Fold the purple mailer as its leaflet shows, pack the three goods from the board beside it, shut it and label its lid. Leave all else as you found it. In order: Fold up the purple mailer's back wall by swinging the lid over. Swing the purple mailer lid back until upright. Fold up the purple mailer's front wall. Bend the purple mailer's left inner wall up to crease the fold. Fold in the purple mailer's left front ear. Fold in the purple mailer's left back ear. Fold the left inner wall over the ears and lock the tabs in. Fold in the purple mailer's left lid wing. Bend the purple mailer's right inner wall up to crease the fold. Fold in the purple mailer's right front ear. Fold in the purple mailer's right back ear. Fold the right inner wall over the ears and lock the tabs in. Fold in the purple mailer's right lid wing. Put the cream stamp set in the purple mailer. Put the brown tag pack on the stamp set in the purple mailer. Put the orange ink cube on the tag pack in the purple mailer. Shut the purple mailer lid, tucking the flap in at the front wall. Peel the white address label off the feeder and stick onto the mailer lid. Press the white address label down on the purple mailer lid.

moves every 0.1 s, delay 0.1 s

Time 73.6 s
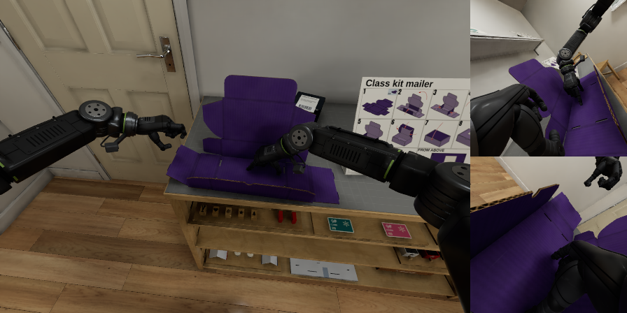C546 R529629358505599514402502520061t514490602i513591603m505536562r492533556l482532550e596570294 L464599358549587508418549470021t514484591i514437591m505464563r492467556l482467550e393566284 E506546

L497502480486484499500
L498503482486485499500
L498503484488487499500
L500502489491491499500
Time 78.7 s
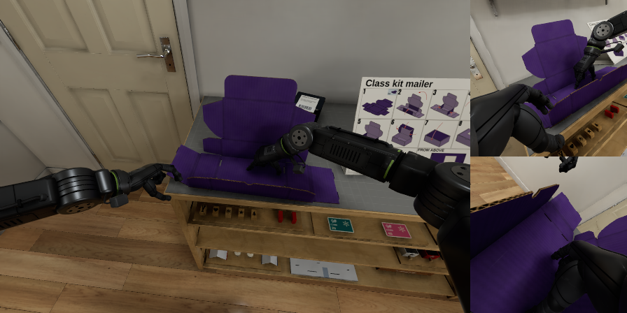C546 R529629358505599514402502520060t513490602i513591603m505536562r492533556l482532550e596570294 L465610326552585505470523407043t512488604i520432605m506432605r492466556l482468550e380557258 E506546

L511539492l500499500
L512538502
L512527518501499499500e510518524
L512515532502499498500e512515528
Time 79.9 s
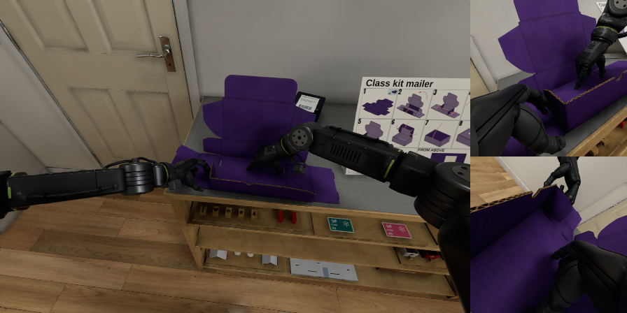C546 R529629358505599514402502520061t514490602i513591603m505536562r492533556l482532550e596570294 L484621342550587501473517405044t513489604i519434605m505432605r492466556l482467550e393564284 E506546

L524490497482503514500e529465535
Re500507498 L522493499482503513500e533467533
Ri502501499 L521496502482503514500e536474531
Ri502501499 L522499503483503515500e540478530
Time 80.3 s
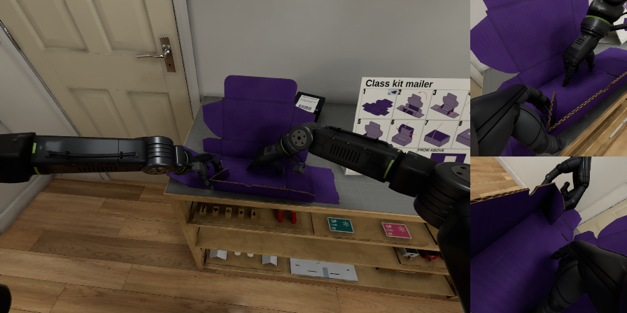C546 R529629358505599514402502520061t514490602i513591603m505536562r492533556l482532550e596570294 L492618341535592481469492405045t513489604i520431605m505432605r492466556l482467550e403553296 E506546

Ri502500499 L521500504485503514500
L518500503488502511500
L511500502493501507500
Lt500499500i500501500
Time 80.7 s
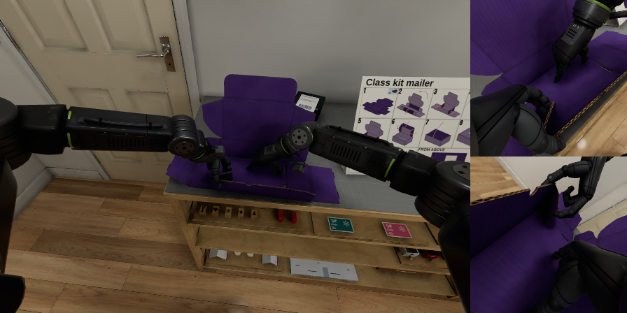C546 R529628358505599514402502520060t514490602i513591603m505536562r492533556l482532550e596569294 L497617341520591465469472409046t513490604i520431605m505432605r492466556l482467550e415546305 E506546

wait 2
Li500501500
Ri503501499
hold
Lt500498501i500502500
L502501500t500499500i500501500m500505500
L503501499499500501500m500510500
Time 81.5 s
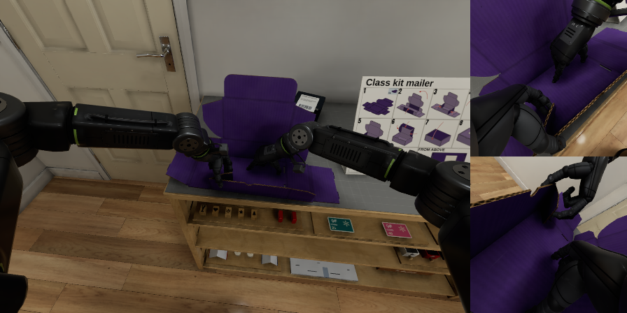C546 R529628358505599514402502520060t513490602i513591603m505536562r492533556l482532550e596569294 L498617341519591464469470410045t512490605i520432605m505432605r492466556l482467550e417546307 E506546

L504502499498500501500t500495500i500502500m500501500
L505502498497499502500t501481497i499510499m500505498r500500498l500500498
L505503498t503469491i498516497m500509495
L505503498498499502500t503468489i498517496m500513495r500500497l501500498
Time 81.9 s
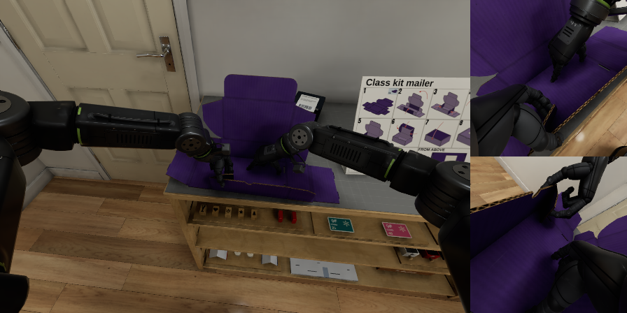C546 R529628358505599514402502520060t513490602i513591603m505536562r492533556l482532550e596569294 L499617340518591462470468410028t513479603i520438605m505440604r492466555l482467549e418546307 E506546

L505503499498499502500i499515496m500511497l501499498
L505503499497499502500t502485495i499517495m499511498r500500498
L506503498t502486495r500500498l500500498
Lt501486495i500510498m500508498r500500498l500500498
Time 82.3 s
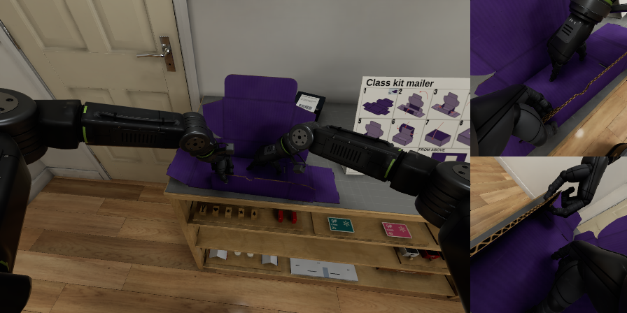C546 R529628358505599514402502520061t513490602i513591603m505536562r492533556l482532550e597569294 L500618340517590460472465410007t513468601i519448603m504450602r492466552l482466547e421546308 E506546

Ri503501499 Lt501489496i500505499m501502500r500500498
Lt501494498i501501500m501499501r499500498l500500498
Lt500499500i501499501m500497502r499500498
Ri503502499 Lt500502501i501498501m500497502r500499498l500500498
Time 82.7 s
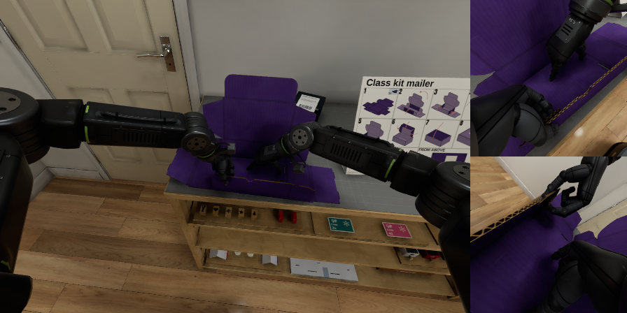C546 R529628358504599514402502520061t513490602i513590603m505536562r492533556l482532550e597569294 L500618340517590460473465411009t512470602i519448604m505450602r492466550l482466545e421546308 E506546

Lt500503501i500498501m500497502l500499499
Lt500501501i500501500m500500501l500499500
Lr500500501l500500502
Lr500500502
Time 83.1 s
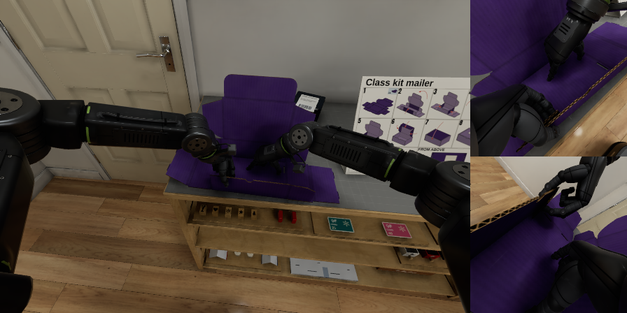C546 R529628358505599514402502520060t513490602i513591603m505536562r492533556l482532550e596569294 L501619340516590459472465411014t512473604i520446605m505447605r492465548l482465543e421546309 E506546

Ri502501499 Lt501500500i500501500r500501503l500501503
Lr500501503
L500501500m500499500l501501502
Lr500500502
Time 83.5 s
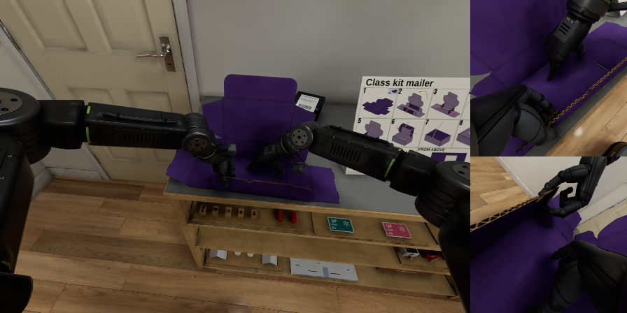C546 R529628358505599514402502520060t513490602i513591603m505536562r492533556l482532550e596569294 L501619340516590459472464411014t512474604i520447605m505448605r492466552l482467547e421546309 E506546

Ll500500502
Lt500501500r500500502
Ll500500501
Ri502501499
hold
Lt500499500
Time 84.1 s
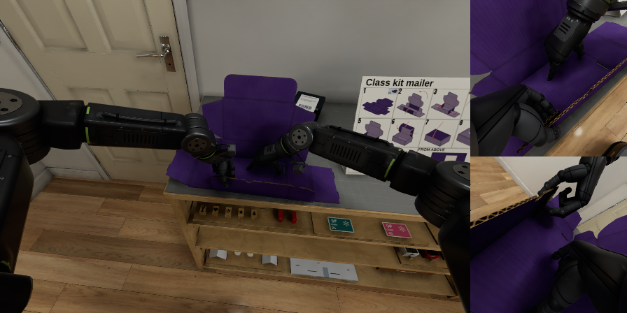C546 R529628358505599514402502520060t513490602i513591603m505536562r492533556l482532550e596569294 L500619339516590459472464411016t513475604i520447605m505447605r492466554l482467549e421546309 E506546

hold
Ri502501499
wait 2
L501499501
L501496501t500501500i500499500m500499500
Ri502501499 L500487502503500498500t500502500i500498500m500498500
L498479504506501496500t500503500i500497500m500497500
L491476507511501492500t500503500i500497500m500497500
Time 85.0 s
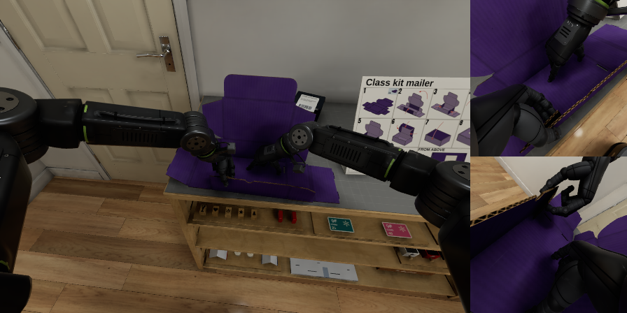C546 R529628358505599514402502520060t513490602i513591603m505536562r492533556l482532550e596569294 L500616340517590461472466410019t512477604i520445605m505446605r492466554l482467549e421546308 E506546

L484477509513501489500t500506500i500494500m500494500
L479480511514500486500t500507500i500492500m500493501r500500501l500500501e464500477
Ri502501499 L475481512514501486500i500494500
L471484515514501487500t500502500i500498500
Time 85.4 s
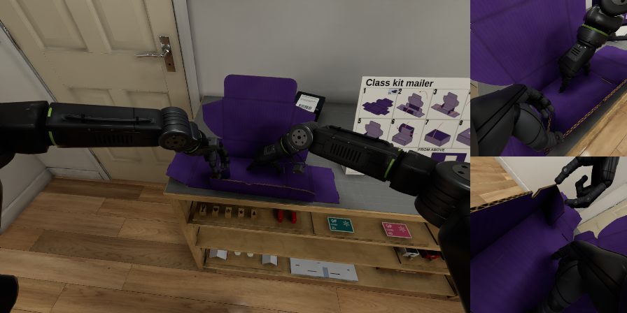C546 R529628358505599514402502520061t513490602i513591603m505536562r492533556l482532550e596569294 L496609343527592472468481407031t512483605i520439605m505440605r492466554l482467549e411545303 E506546

L467487517514502488500
L464488520513502488500m500499500
L464490523512503489500
L467492531508502491500
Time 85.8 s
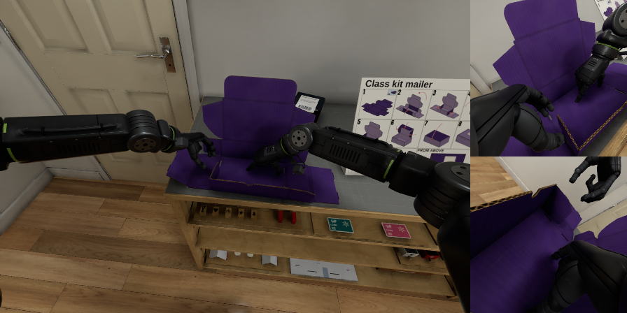C546 R529629358505599514402502520061t513490602i513591603m505536562r492533556l482532550e596569294 L484604349542590488465504407036t512485605i520436605m505437606r492466555l482467550e399548293 E506546

L471495539505502494500
L473497547502501496500
L474497550501502497500
Ri503502499 L475497548501502497500
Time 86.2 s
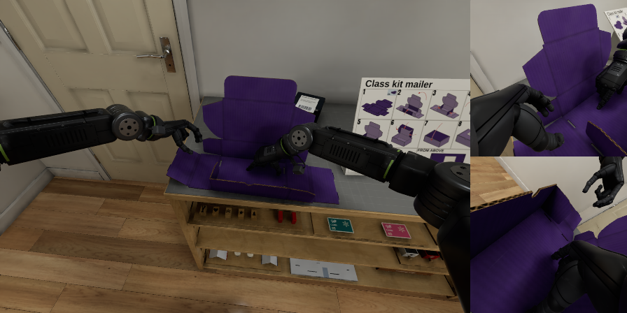C546 R529629358505599514402502520061t513490602i513591603m505536562r492533556l482532550e596569294 L474602363548587492463512408036t512485605i520437605m505437606r492466555l482467550e396550290 E506546

L480498540501502497500
L487499525
hold
hold
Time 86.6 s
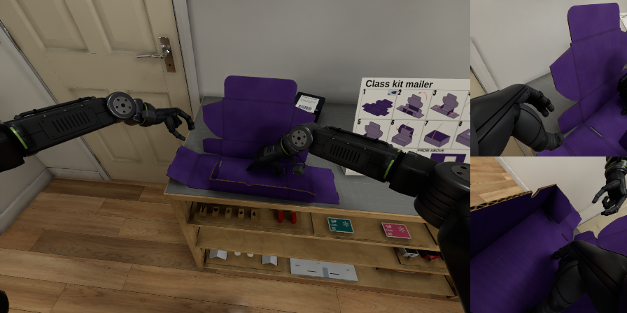C546 R529629358505599514402502520061t514490602i513591603m505536562r492533556l482532550e596569294 L467601375551586492462514409036t512485605i520437605m505437606r492466555l482467550e400556294 E506546

hold
hold
hold
hold
L502500501
hold
hold
Ri502501499
Ri502501499
Ri502501499
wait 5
L503507515499500499500t500495500i500504500m500505500
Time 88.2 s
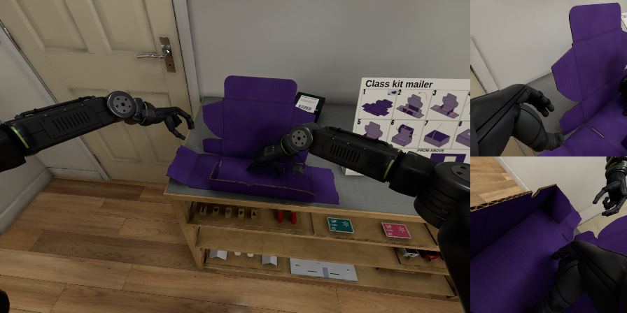C546 R529629358505599514402502520061t513490602i513591603m505536562r492533556l482532550e596569294 L467601375551586492462514409036t512485605i520437605m505437606r492466555l482467550e400556294 E506546

L505514531499500498500t500490500i500510500m500511500
L509525546498500497500t500488500i500512500m500513500
L513533550498499496500t500489500i500511500m500506500
L518539544499499496500t500496500i500506500m500506500
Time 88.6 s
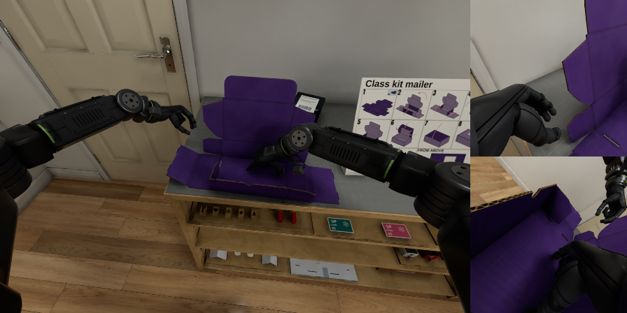C546 R529629358505599514402502520061t513490602i513591603m505536562r492533556l482532550e596569294 L469606386553584490462514409014t512474605i520447606m505448606r492466555l482467550e407560300 E506546

L523543534499499497500t500498500i500502500m500502500
L526544519t501493498i499504499m500506498
L526541506t500498500i500501500m500501500e536521508
L519529487499498500500t500496499i499503499m500503499e496509496
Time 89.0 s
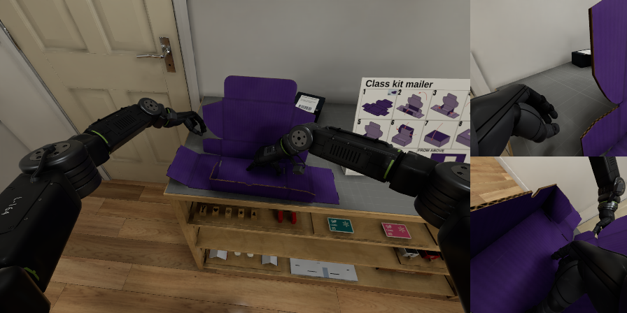C546 R529629358505599514402502520061t514490602i513591603m505536562r492533556l482532550e596569294 L476620396556582489462513408003t513468604i520453605m505453605r492466555l482467550e428571309 E506546

L511516470497497501500t500502500i500499500m500499500
Ri503501499 L505505457495496503500t500501500m500499500
Ri503501499 L505501451494496506500
L508499452495495510500
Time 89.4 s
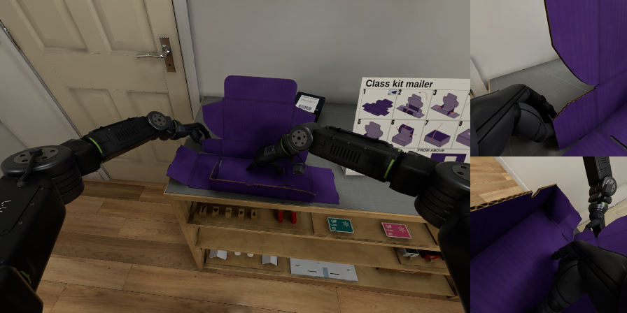C546 R529629358505599514402502520061t513490602i513591603m505536562r492533556l482532550e596569294 L480626386555583488465510407004t513468604i520452605m505452605r492466555l482467550e422572306 E506546

L514499456497494513500t500501501e489434503
L518500464499494514500e519419514
L513499471499496514500e533422515
L509498476499497514500e524450508
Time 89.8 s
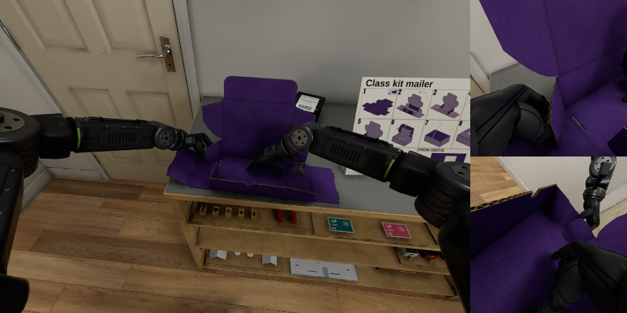C546 R529629358505599514402502520061t513490602i513591603m505536562r492533556l482532550e596569294 L484626372544589490471503404004t512469604i520452605m505452605r492466555l482467550e416552306 E506546

L513496482501495514500e505488501
L524494487505491515500e498514501
L532493492509488516500i500502500e507520506
L535494495511487516500
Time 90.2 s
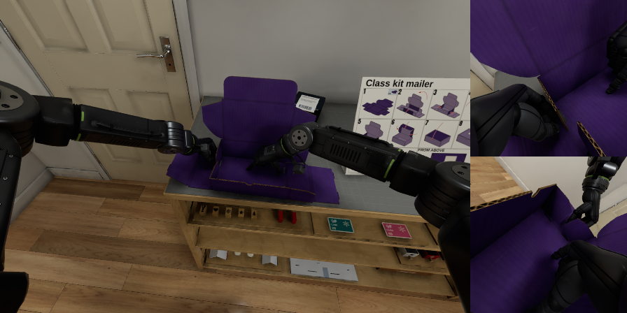C546 R529629358505599514402502520061t514490602i513591603m505536562r492533556l482532550e596569294 L489624366528596494477500403005t513469605i520452605m505452605r492466555l482467550e420542308 E506546

Ri502502499 L535499497513487514500
L534504499515487512500
L533508502516488510500
L532512505515489508500i501499500
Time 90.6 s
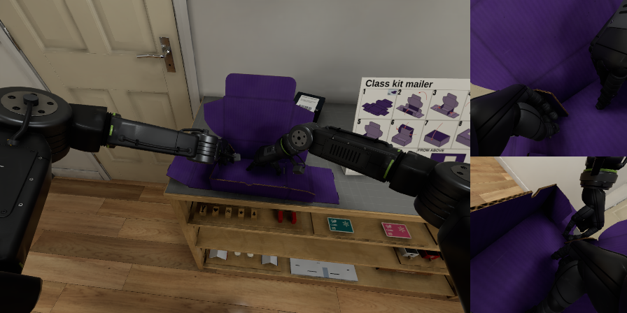C546 R529629358505599514402502520061t513490602i513591603m505536562r492533556l482532550e596569294 L499624365512599512492513401004t513469605i519453605m505452605r492466555l482467550e428548312 E506546

L525512505512492506500
L516509504
Ri502501499
Ri502501499
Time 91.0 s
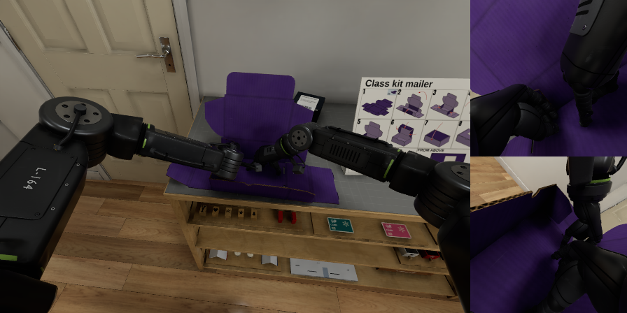C546 R529629358505599514402502520060t513491602i513591603m505536562r492533556l482532550e596569294 L506627367504597525499525403004t512469605i520453605m505452605r492466555l482467550e440554315 E506546

Ri502501499
Lt502501500
hold
hold
Lt502501500
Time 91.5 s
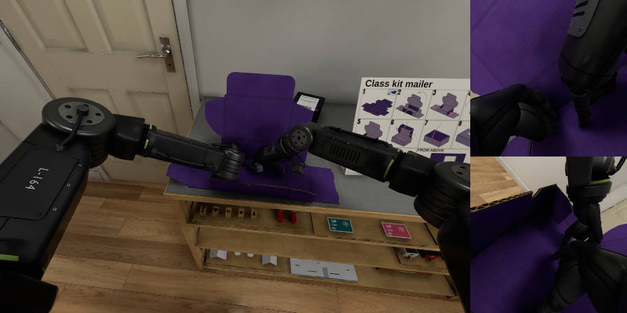C546 R529629358505599514402502520060t513490602i513591603m505536562r492533556l482532550e596569294 L507627367504597525499525403003t512468604i520452605m505452605r492466555l482467550e441554315 E506546

Ri503501499
Lt502502501
Lt502502501
Lm501499501
hold
Lt502503501
hold
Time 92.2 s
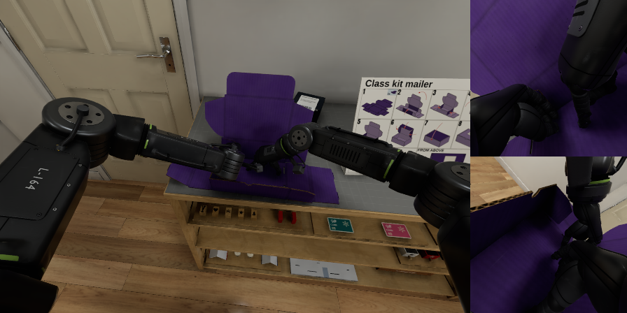C546 R529629358505599514402502520060t513490602i513591603m505536562r492533556l482532550e596569294 L507627367504597525499526403003t512468604i520452605m506452606r492466555l482467550e441554315 E506546

Lm500499500
hold
Lm499499500
Lt502504501
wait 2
Ri503501499
Ri503501499
Ri503501499
Ri503501499 Lt502504501
Ri503501499
Lm501499500
Lt502505501
Ri502501499
Ri502501499
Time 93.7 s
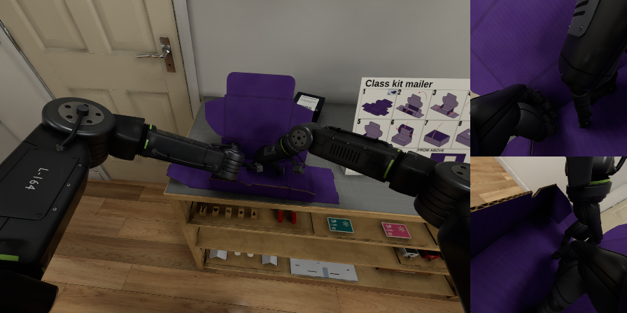C546 R529629358505599514402502520060t513490602i513591603m505536562r492533556l482532550e596569294 L507627367504597526499526403004t513469604i520452605m506452605r492466555l482467550e441554315 E506546

Ri503501499
Ri503501499
Ri503500499
hold
Lm499500500
hold
Ri502501499
Ri502501499 Lt501504502
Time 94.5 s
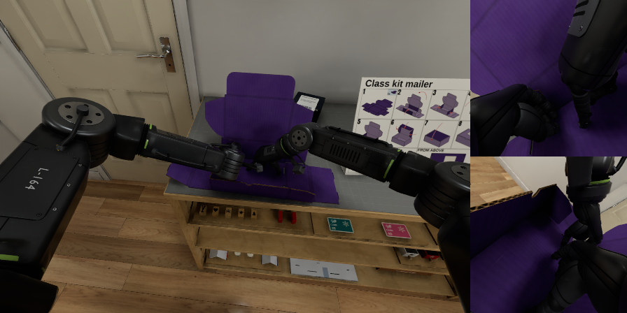C546 R529629358505599514402502520060t513490602i513591603m505536562r492533556l482532550e596569294 L507627367504597526499526403004t513469604i520452605m505452605r492466555l482467550e441554315 E506546

Ri502501499 Lm500500501
hold
Lt500505501
Lm501499500
Lm501500500
Ri503501499
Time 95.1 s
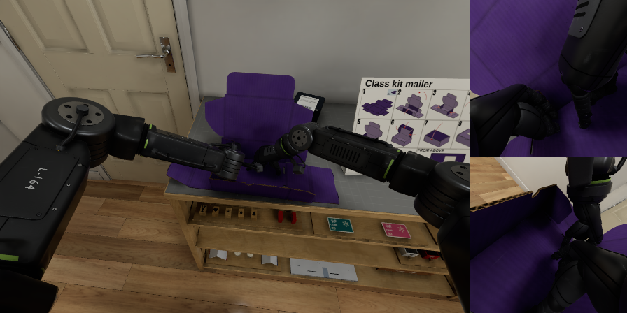C546 R529629358505599514402502520060t513490602i513591603m505536562r492533556l482532550e596569294 L507627367504597526499526403004t513469605i520453605m505452606r492466555l482467550e441554315 E506546

Ri503501499 L493501498497503500500m500499500e492493499
Ri503501499 L483498495492507499500
L471492494488511497500
Ri502501499 L463485497486514494500t499504500i499500500
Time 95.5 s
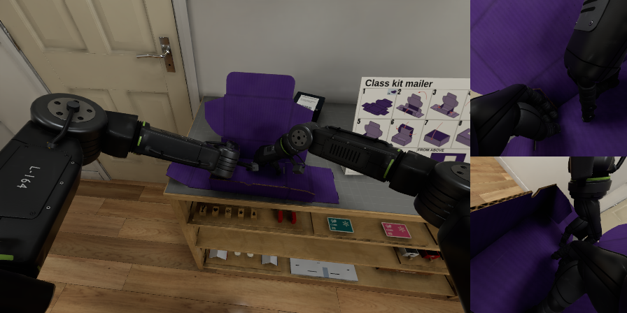C546 R529629358505599514402502520060t513490602i513591603m505536562r492533556l482532550e596569294 L503627366506598521495521402007t514472605i520453605m505452606r492466555l482467550e438552315 E506546

Ri502501499 L459479501486516491500t499498499
Ri502501499 L457475504486516489500t499496499
Ri502501499 L456473506488515487500e452483474
Ri502501499 L455472507490513486500e455491473
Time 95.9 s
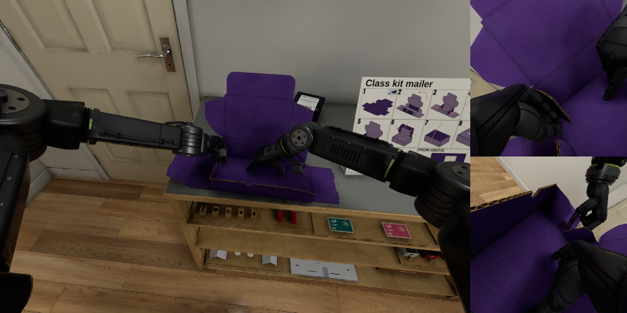C546 R529629358505599514402502520060t513490602i513591603m505536562r492533556l482532550e596569294 L490620365517598502479506403006t513471605i519453605m505452606r492466555l482467550e422545309 E506546

Ri502501499 L456472508491512485500m500501500e456506472
Ri502501499 L457472508492511485500
L466476517495509486500
L478481531499505487500
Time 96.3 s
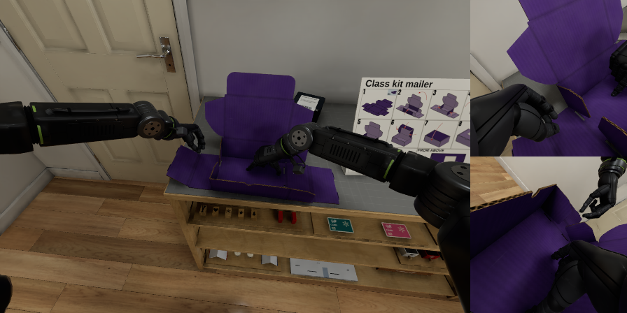C546 R529629358505599514402502520061t513490602i513591603m505536562r492533556l482532550e596569294 L476611367533594489466501406005t513470605i519453605m505452606r492466555l482467550e407545300 E506546

L490487547503502489500
Ri503501499 L496490559504500490500
Ri503501499 L500492565505499491500
Ri503501499 L505493567504498491500
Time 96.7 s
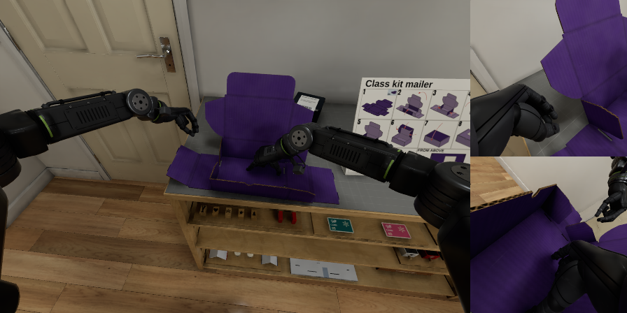C546 R529629358505599514402502520061t513490602i513591603m505536562r492533556l482532550e596569294 L471605383545589490464507407005t513470605i519453605m505452606r492466555l482467550e408553301 E506546

L512496559503498493500
L520498549502498494500
L527501535
Ri502501499 L536501520501498498500
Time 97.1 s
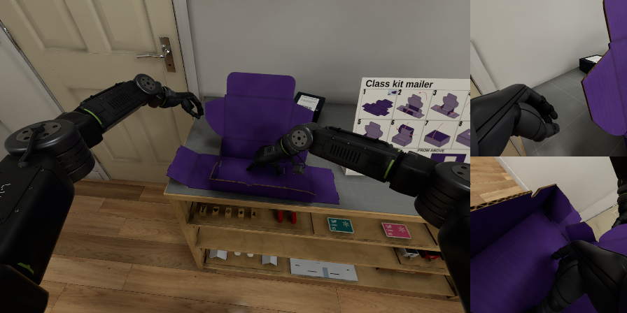C546 R529629358505599514402502520061t514490602i513591603m505536562r492533556l482532550e596569294 L475603403553584493466513407005t512470605i519453605m505452606r492466555l482467550e429562311 E506546

Ri502501499 L540501506
Ri502501499 L539500492500499500500e491495500
Ri502501499 L531499478498500501500
Ri502501499 L518499463496500501500
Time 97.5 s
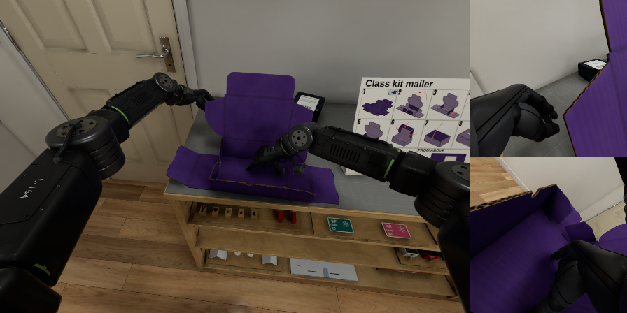C546 R529629358505599514402502520061t514490602i513591603m505536562r492533556l482532550e596569294 L487603405554584494468514406005t513470605i519453605m505452606r492466555l482467550e441562314 E506546

Ri502501499 L507498452494500501500
Ri502501499 L499498449
Ri502501499 L492499455496500500500
Ri502501499 L479500473498501500500
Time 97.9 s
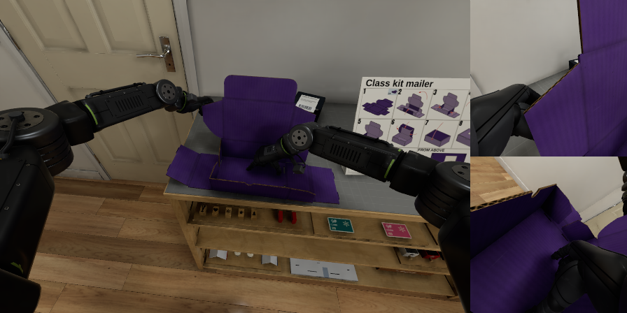C546 R529629358505599514402502520061t513490602i513591603m505536562r492533556l482532550e596569294 L489602390553584490468509406005t513470605i519453605m505452606r492466555l482467550e424555310 E506546

Ri502501499 L466499490500502500500
L455498500503503501500e476508485
L454497502505503501500e477507484
L468497501e485504490
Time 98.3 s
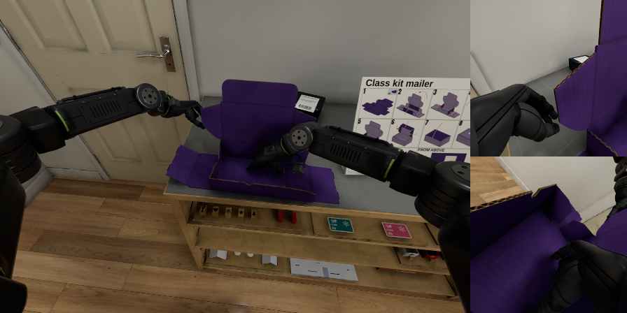C546 R529628358505599514402502520061t513490602i513591603m505536562r492533556l482532550e596569294 L478601385553584490466510406004t513470605i519453605m505452606r492466555l482467550e413554304 E506546

hold
hold
L501501500
hold
